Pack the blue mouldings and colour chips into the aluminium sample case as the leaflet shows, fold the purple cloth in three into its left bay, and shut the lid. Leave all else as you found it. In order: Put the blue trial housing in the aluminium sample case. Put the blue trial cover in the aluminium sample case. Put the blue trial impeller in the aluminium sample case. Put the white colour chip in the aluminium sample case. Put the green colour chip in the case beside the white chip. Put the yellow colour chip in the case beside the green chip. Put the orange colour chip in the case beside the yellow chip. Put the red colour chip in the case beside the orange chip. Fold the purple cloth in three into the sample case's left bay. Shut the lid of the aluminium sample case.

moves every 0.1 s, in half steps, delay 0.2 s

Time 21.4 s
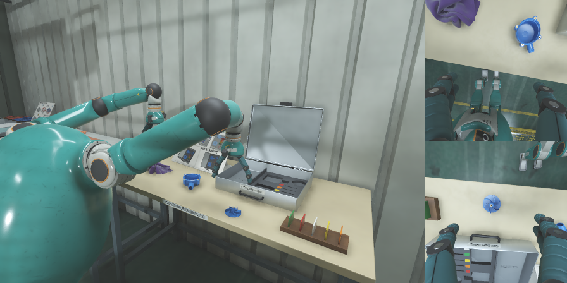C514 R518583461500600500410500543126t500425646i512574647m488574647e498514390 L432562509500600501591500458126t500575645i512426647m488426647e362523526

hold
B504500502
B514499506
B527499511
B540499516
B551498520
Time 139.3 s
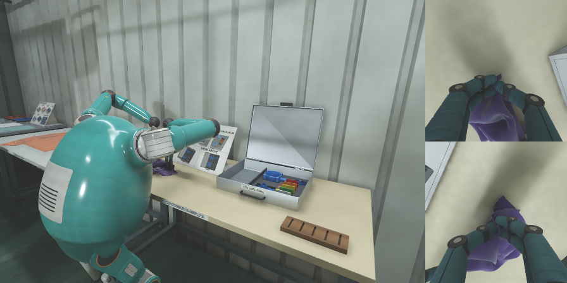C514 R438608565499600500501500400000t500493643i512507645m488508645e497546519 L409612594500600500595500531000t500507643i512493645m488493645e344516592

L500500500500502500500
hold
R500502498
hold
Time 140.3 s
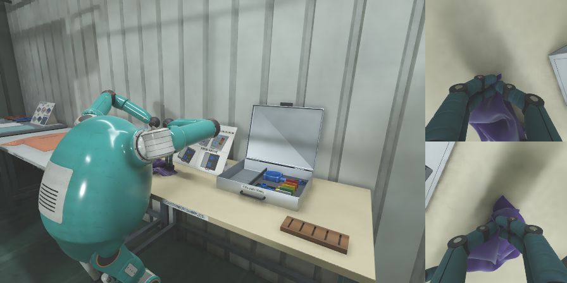C514 R437609565499600500501500400000t500493643i512507645m488508645e497546519 L409612594500600500595500530000t500506643i512493645m488493645e344516592

R510436491t500504499 L509422489
R511436489 L509426489e493466482
R517446485m500497499e513462483 L515438485
R523458477i500496499 L525450477
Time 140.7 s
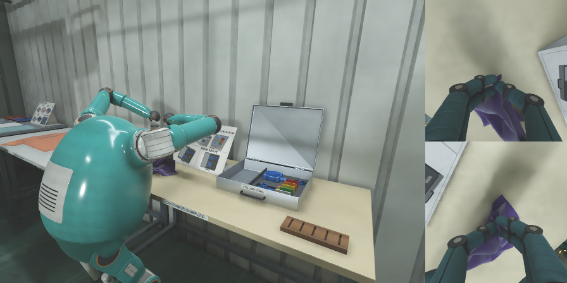C514 R439597563499600500501500400000t500493643i512507645m488508645e499539517 L411598592500600500595500530000t500506643i512493645m488493645e342510589

R536476466 L538470466
R545494455 L545492455
R553500451m500496499 L553500449
R555506447t500504498 L555506445
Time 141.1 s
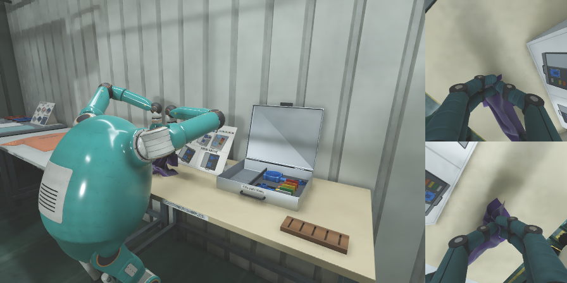C514 R445590557499600500501500400000t500494644i512507645m488508645e506535509 L417590586500600500595500530000t500506643i512493645m488493645e348506587

R555508445 L555508445
R551506451i500496498 L551506449
R532504470 L532504470
L512502491
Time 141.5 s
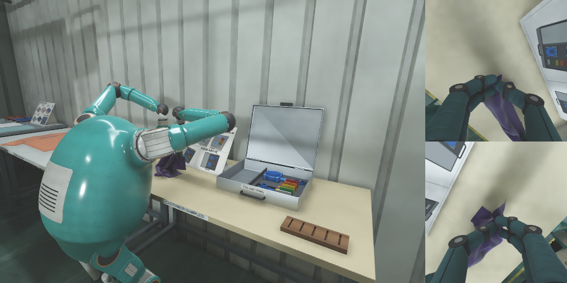C514 R457591545499600500500500400000t500493644i512507645m488507645e517536496 L429591574500600500595500530000t500506643i512493645m488493645e362504586

Ri500496499
hold
hold
hold
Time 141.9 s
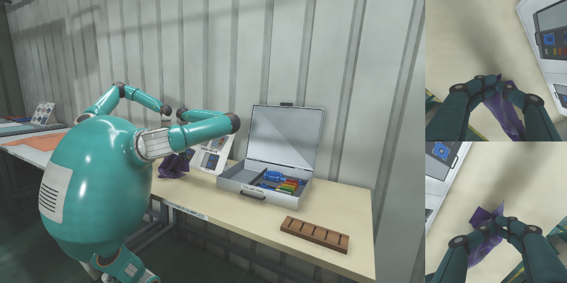C514 R460591543499600500501500400000t500493644i512507645m488507645e517536495 L432591572500600500595500530000t500506643i512493645m488493645e364505585

R502500500
Rt500505498
hold
hold
hold
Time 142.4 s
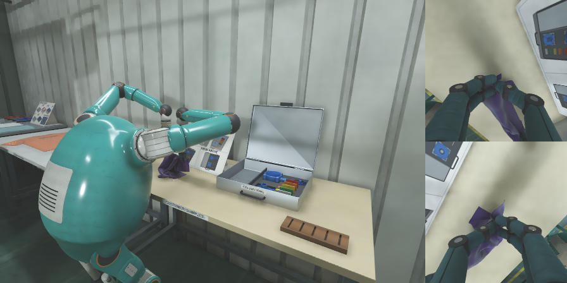C514 R460591543499600500501500400000t500493644i512507646m488507645e518536494 L432591572500600500595500530000t500506643i512493645m488493645e364505585

R493514482i500495498 L491514484e502494496
R484526467 L484528469
R482532467 L482532465
R487536475 L486534473
R493542488 L493542490
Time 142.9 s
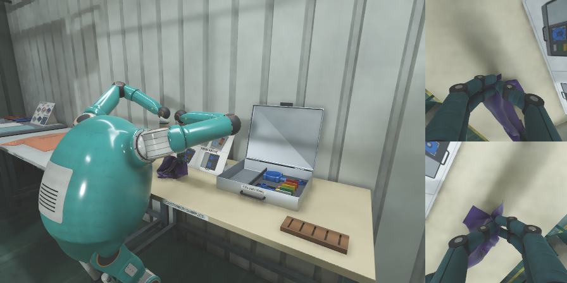C514 R457596537499600500501500400000t500493644i512507646m488507645e518538494 L429596567500600500595500530000t500506643i512493645m488493645e365504585

R500544506 L500546508
R505542520 L505544520m500503499
R508542530 L510540529
R510538535 L510536535
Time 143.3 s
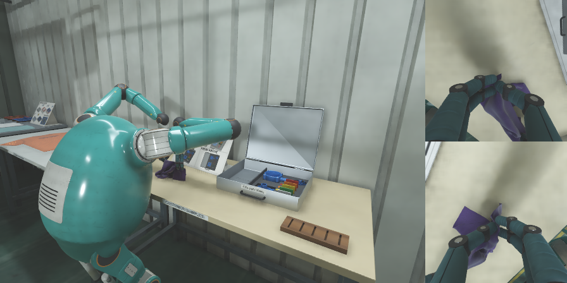C514 R457605538499600500501500400000t500493644i512507646m488507645e518544495 L429605567500600500595500530000t500506643i512493645m488493645e367509587

R512534537 L510534539
R510532539e491512517 L510534539
R510530537 L510532537e512520505
R505518524 L505518522e510510501
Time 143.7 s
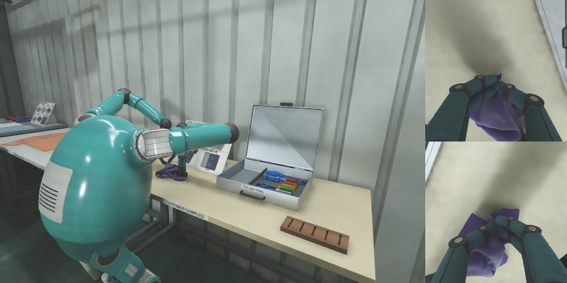C514 R460613546499600499501500400000t500493644i512507646m488507645e517548498 L431613575500600500595500530000t500506643i512493645m488493645e369515590

L502504508
hold
hold
hold
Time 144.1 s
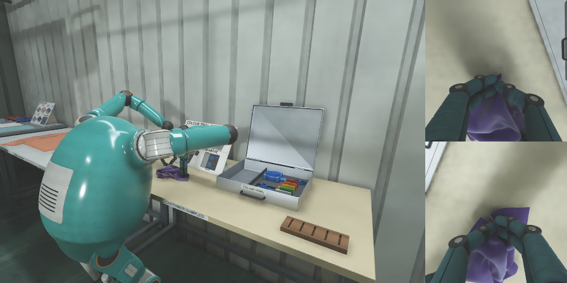C514 R460615549499600500501500400000t500493644i512507646m488507645e516550499 L432615578500600500595500530000t500506643i512493645m488493645e370516590

hold
hold
L500500498
hold
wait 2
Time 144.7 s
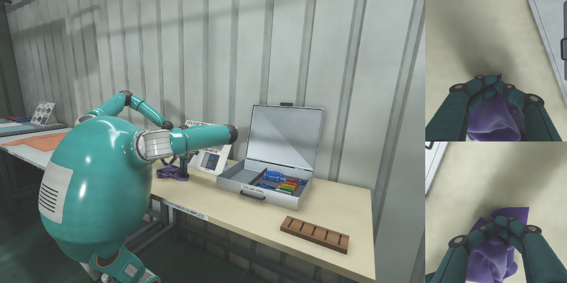C514 R460615549499600500501500400000t500493644i512507646m488507645e516550499 L432615578500600500595500530000t500506643i512493645m488493645e370516590

Rt500503499i500497499m500498499
Rt500494500i500505500m500506500
Rt500485502i500514501m500514502
Rt500482502i500517501m500516502
Rm500512501
hold
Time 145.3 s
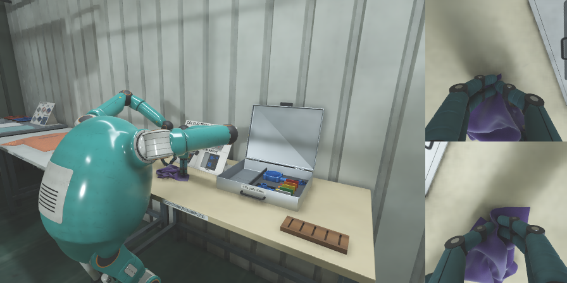C514 R460615549499600500501500400018t500482645i512517646m488517647e516550499 L432615578500600500595500530000t500506643i512493645m488493645e370516590

hold
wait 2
R500498500
hold
R500498500
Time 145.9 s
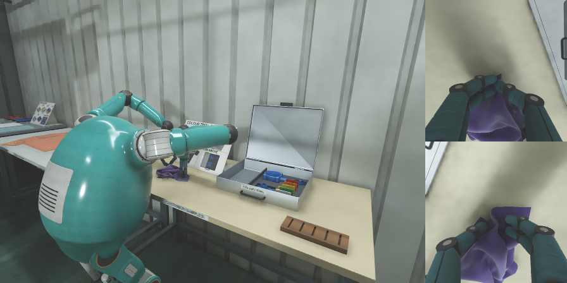C514 R460615549499600500501500400032t500475646i512524647m488524647e516549499 L432615578500600500595500530000t500506643i512493645m488493645e370516590

R500498500
hold
R500488500
R500468500
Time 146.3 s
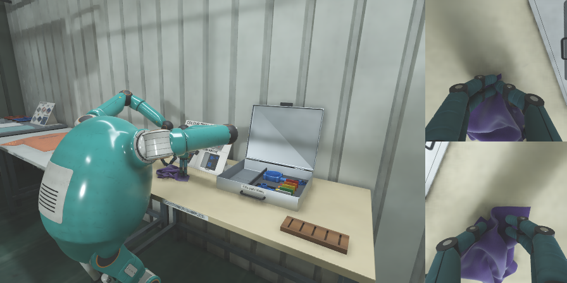C514 R460615549499600500501500400032t500475646i512524647m488524647e516549499 L432615578500600500595500530000t500506643i512493645m488493645e370516590

R502458496500506500500
R503462490500520500500
R505474482500536500500
R508488473500550500500
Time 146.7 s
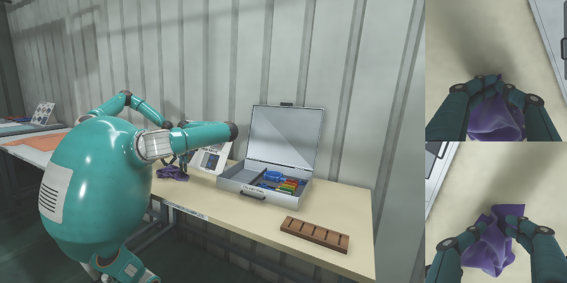C514 R461607548499600500494500400032t500475646i512524647m488524647e517545498 L432615578500600500595500530000t500506643i512493645m488493645e370516590

R510498469498560500500
R510502469498564500500
R508502467500564500500e511490475
R508502467500564500500
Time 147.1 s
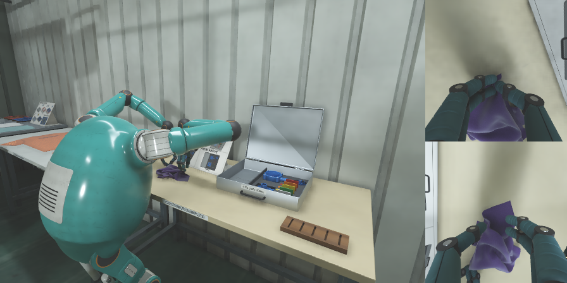C514 R463606542499600500453500412032t500475646i512524647m488524647e520544493 L432615578500600500595500530000t500506643i512493645m488493645e370516590

R507500476498550500500
R503502488498524500500
hold
L500500500
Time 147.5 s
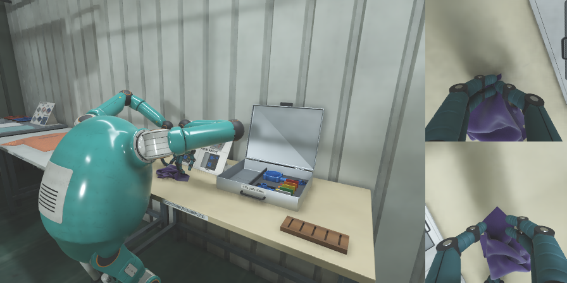C514 R464606536499600500425500434032t500475646i512524647m488524647e522543489 L432616578500600500595500530000t500506643i512493645m488493645e370516590

hold
hold
R500526500500502500500
R498552500
R498554500500502500500
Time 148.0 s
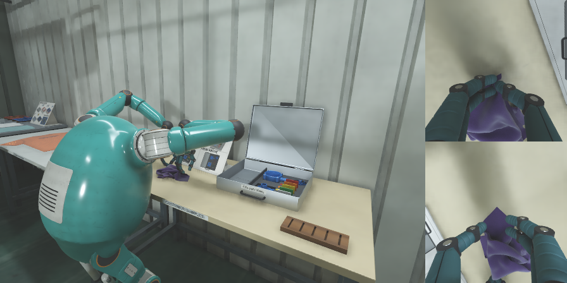C514 R464608536500600500425500434032t500475646i512524647m488524647e522544489 L432615578500600500595500530000t500506643i512493645m488493645e370516590

R498544498
R498536498
R500528500
R500518500
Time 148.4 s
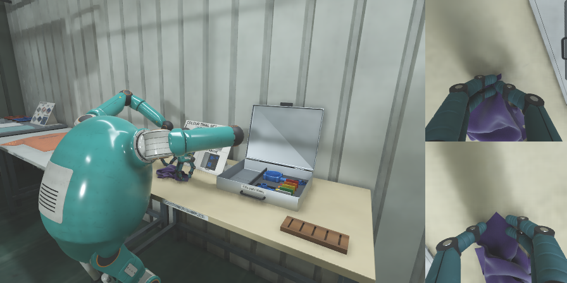C514 R463618536500600500424500435032t500475646i512524647m488524646e521550490 L432616578500600500595500530000t500506643i512493645m488493645e370516590

hold
Rm500501501
hold
Rt500503500i500497500m500498501
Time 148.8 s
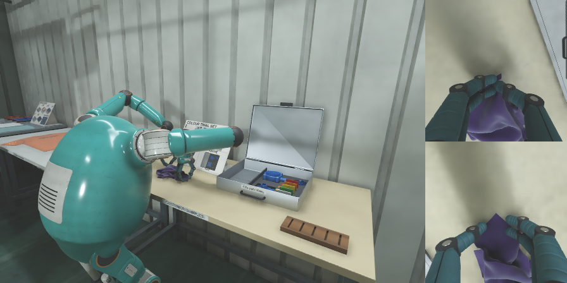C514 R463618536500600501424500435032t500475645i512524646m488524646e521550490 L432616578500600500595500530000t500506643i512493645m488493645e370516590

R500510500t500504500i500496500m500497501
R500504500
R502502500t500505500i500496500m500496500
Rt500504500i500496500m500496500
Rt500504500i500496500
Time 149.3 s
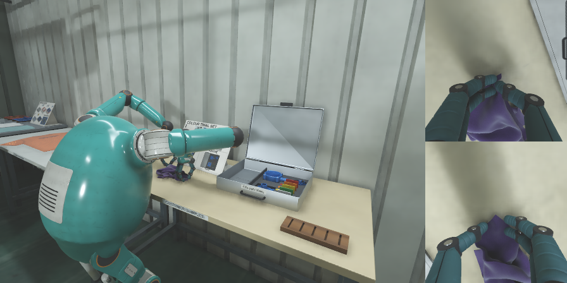C514 R463618537499600500424500435025t500478645i512521646m488521646e521550490 L432616578500600500595500530000t500506643i512493645m488493645e370516590

R500502498t500504500i500496500m500496500
Rt500505500i500496500
Ri500496500m500497500
Rt500505500i500496500m500497500
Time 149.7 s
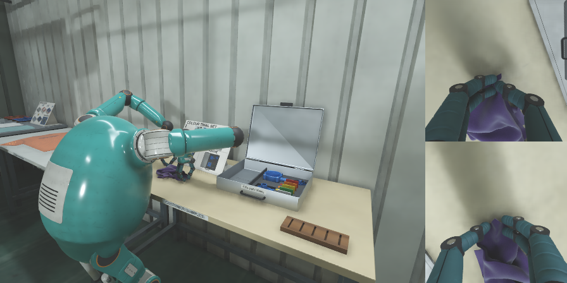C514 R463618537500600500424500435016t500483645i512516646m488516646e521550490 L432615578500600500595500530000t500506643i512493645m488493645e370516590

Rt500505500i500496500m500497501
Rt500505500i500496500m500497501
Rt500505500i500496500m500496500
Rt500505500i500496500m500496500
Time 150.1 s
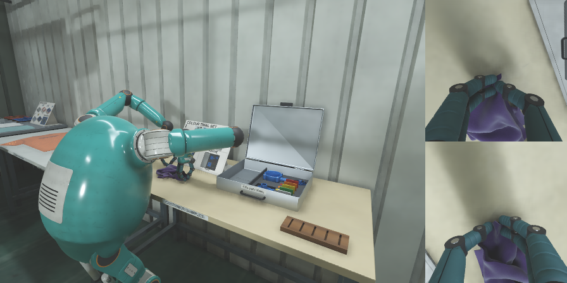C514 R463618536500600500424500435007t500488645i512512646m488513646e521550490 L432615578500600500595500530000t500506643i512493645m488493645e370516590

Rt500505500i500496500m500496500
Rt500505500i500496500m500496500
Rt500505500i500495500m500496500
R500496498t500506500i500494500m500495500
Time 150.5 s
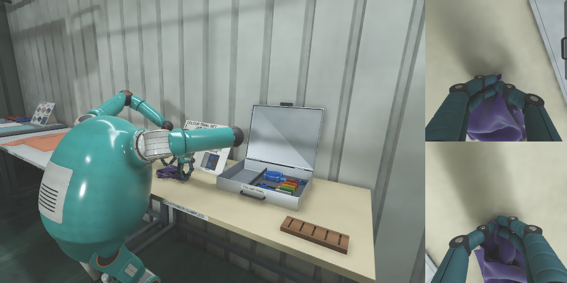C514 R464618537500600501424500435000t500492646i512508647m488510647e521550490 L432615578500600500595500530000t500506643i512493645m488493645e370516590

R500488498t500501499i500493499m500494500
R500474500i500492498m500493499
R500466500t500502498i500493498m500491498
R500476500t500506498i500496498m500496498
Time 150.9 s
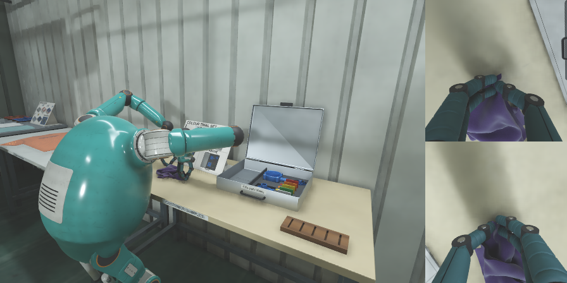C514 R463615536500600500424500435000t500490647i512506648m488508648e521548490 L432616578500600500595500530000t500506643i512493645m488493645e370516590

Rt500510496i500495497m500495497
Rt500513495i500492496m500492496
Rt500514494i500491496
Rm500490496
hold
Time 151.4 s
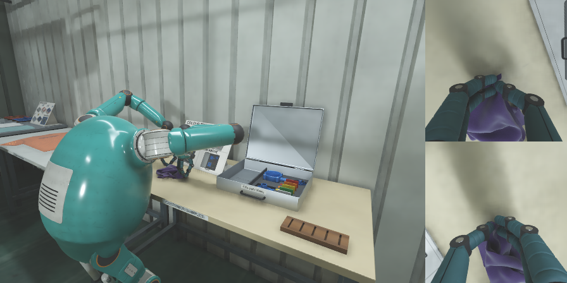C514 R463612536500600500424500435000t500491647i512505647m488508648e522547490 L432616578500600500595500530000t500506643i512493645m488493645e370516590

hold
hold
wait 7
R498460502504502500500e500470496 L498458502504496506500
R498420502506502500500e501448490 L496416502507492510500
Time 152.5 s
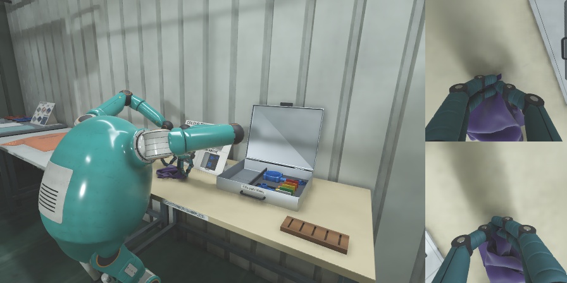C514 R463612536500600500424500435000t500494646i512500646m488507647e522547490 L432616578500600500595500530000t500506643i512493645m488493645e370516590

R496404500508502502500e499444486 L496398500509492512500
R494408500506502502500e499448486 L492404500509492514500
R496406502506500500500 L494402502509492514500
R498408502506500500500 L494402504509490514500
